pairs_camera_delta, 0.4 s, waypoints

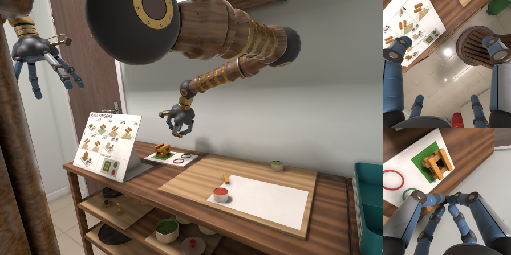R -77 21 1100, -23 67 70, 33 -63 71, 16, tips 0 -20 178, 15 0 175, 0 16 175, -21 1 178. L -494 -132 728, 25 93 27, 84 -7 -54, 195, tips 0 110 179, 110 0 179, 0 -110 179, -110 0 179. Camera 411, -6 -97 -23

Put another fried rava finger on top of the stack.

R: position x=-46 y=+6 z=+12 rotation rx=-1.2 ry=-16.9 rz=-3.8 grip=-1 thumb thumb_x=+0 thumb_y=+2 thumb_z=-1 index index_x=+3 index_y=+0 index_z=+1 middle middle_x=+0 middle_y=+2 middle_z=+1 ring ring_x=+3 ring_y=-4 ring_z=-2 | L: position x=+0 y=+0 z=+0
